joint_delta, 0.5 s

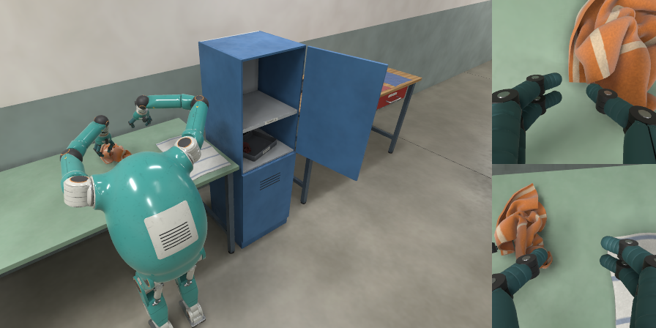R joints 117 73 -80 103 -106 70 -28, 640 -212 1017, 59 0 -81, -1 -100 -1, 60, tips 0 -39 146, 12 38 147, -12 38 147. L joints 104 21 -55 52 -124 91 -31, 678 9 888, 30 7 -95, 18 -98 -1, 27, tips 0 23 146, 12 -22 147, -12 -21 146. Torso joints 410. Base. Camera -1046 291 1908, 65 -49 -58, -61 -80 0

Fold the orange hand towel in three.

R500500500500500500500501t500500500i500500500m500500500 L461518484514489469496501t500501501i500500500m500500501 B500500500
